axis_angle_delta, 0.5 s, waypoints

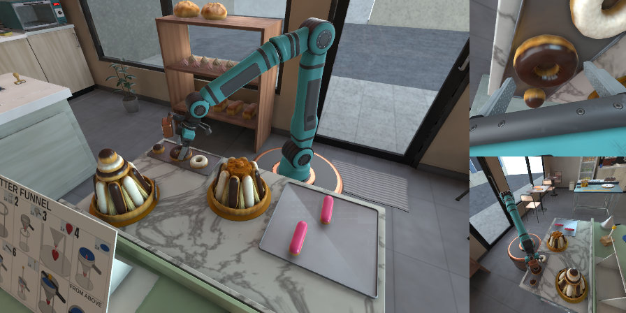R 511 -442 817, 28 -33 -90, 76 65 0, 110. Camera 1161 155 1444, -70 -35 -62, -44 90 0

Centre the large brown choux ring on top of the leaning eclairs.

position: 0.0 0.0 -1.5; rotation: -0.63 -0.74 0.25 0.1
